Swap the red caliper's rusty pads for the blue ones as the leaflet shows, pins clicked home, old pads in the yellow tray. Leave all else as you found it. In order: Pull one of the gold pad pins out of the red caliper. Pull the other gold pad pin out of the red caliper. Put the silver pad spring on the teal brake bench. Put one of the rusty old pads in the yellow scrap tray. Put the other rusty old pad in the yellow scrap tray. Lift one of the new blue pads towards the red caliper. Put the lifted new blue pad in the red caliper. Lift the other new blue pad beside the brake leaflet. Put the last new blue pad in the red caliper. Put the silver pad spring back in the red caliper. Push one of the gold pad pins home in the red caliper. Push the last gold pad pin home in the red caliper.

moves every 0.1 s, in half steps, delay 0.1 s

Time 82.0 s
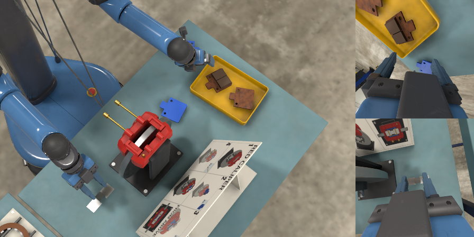C569 R454901342545582464437500422040e370852419 L535913464534591525406534503094e451850495

L489504517481468496500
L489504517483468498500
L488504519484468496500
L489504517483468495500
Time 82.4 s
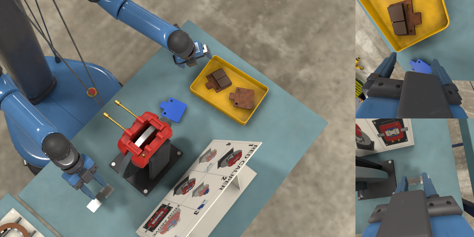C569 R454901342545582464437500422040e370852419 L533914468531593521410535474094e448851498

L492506517483468495500
L492506517481468496500
L491506516481468496500
L489506517484468496500
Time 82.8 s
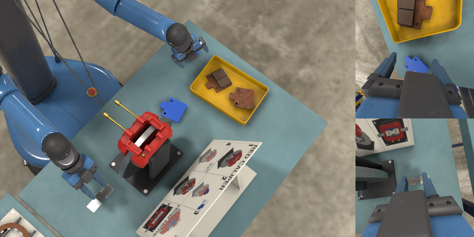C569 R454901342545582464437500422040e370852419 L531915471530594516419534451094e445852501

L489506517484468496500
L491506516481466496500
L491508516481468496500
L492508517483468495500
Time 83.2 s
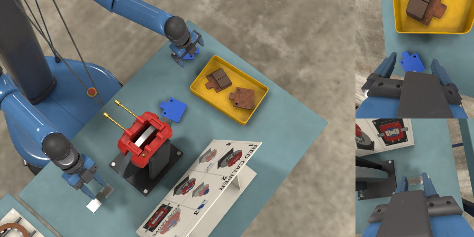C569 R454901342545582464437500422040e370852419 L529917474529595511436528429094e441852504

L489508517483468495500
L489506517483468495500
L489508517484468496500
L492508517483468498500
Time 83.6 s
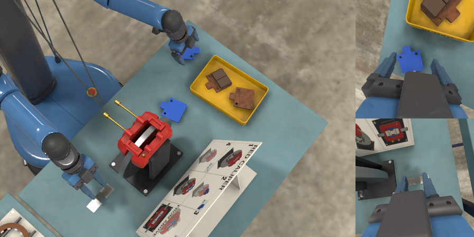C569 R454901342545582464437500422040e370852419 L527919479530595505459518410094e435853507

L491508516481468496500
L491510516483468495500
L492508514484470496500
L493506513486474498500
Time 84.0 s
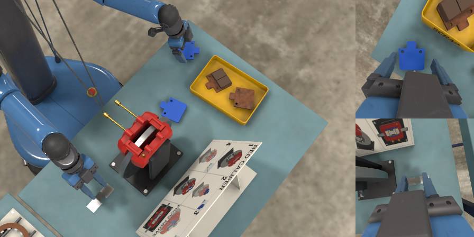C569 R454901342545582464437500422040e370852419 L525921482532595501480508402094e432853508

L496504510491482497500
L497502506496490499500
L499500501
hold
